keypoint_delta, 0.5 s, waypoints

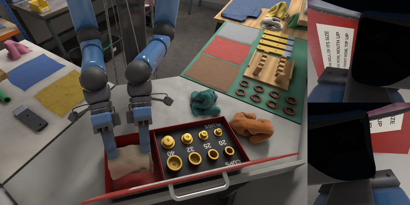R -130 465 192, 22 64 -73, 13 -77 -63, 3. L -34 464 209, 9 64 -76, -12 76 63, 4. Base. Camera 625, -1 77 64, 100 2 0

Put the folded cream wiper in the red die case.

R502508495501496497500502502 L501509496502496496500502502 B500500500
